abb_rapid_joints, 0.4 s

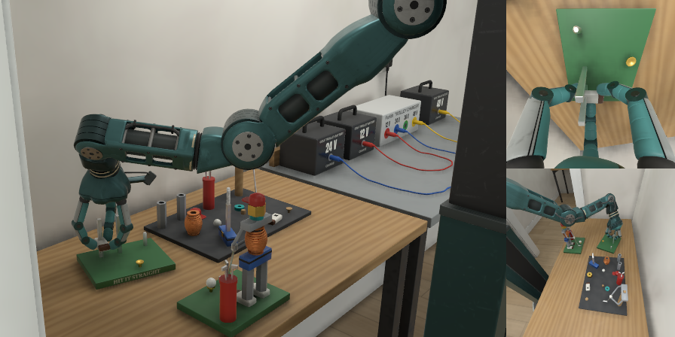R joints -40 41 56 -39 -92 -93, 527 284 56, 3 5 -100, -65 76 2, 27, tips 0 -21 151, 17 10 150, -21 12 152. Torso joints 694. Camera -384 936 606, 60 -72 -34, -77 -64 2
MoveAbsJ [-39.6,40.5,56.3,-38.8,-92.3,-93.3], vmax, fine, tool0;
g_MoveTo 26.6;
Set_thumb [0.0,-21.0,150.5];
Set_index [17.2,9.9,150.0];
Set_middle [-20.8,12.0,151.8];
Set_torso [694.0];

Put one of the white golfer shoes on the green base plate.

MoveAbsJ [-39.6,40.7,50.8,-38.8,-88.1,-89.9], vmax, fine, tool0;
g_MoveTo 12.5;
Set_thumb [0.0,-23.0,150.5];
Set_index [18.2,10.4,150.0];
Set_middle [-17.8,10.0,149.8];
